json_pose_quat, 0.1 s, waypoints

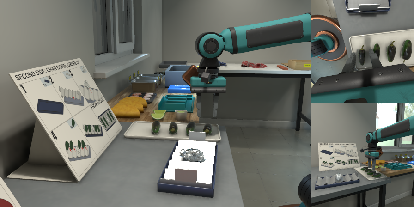R 489 -23 89, 0 1 -100, 100 -7 0, 40. Camera 699 957 359, -4 -97 -23, -100 4 -1
{"arm": {"position": [0.489, -0.023, 0.089], "rotation": [0.002, -0.733, -0.681, -0.002], "gripper": 0.040}}

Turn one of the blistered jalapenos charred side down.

{"arm": {"position": [0.479, -0.053, 0.089], "rotation": [-0.001, -0.800, -0.600, 0.000]}}
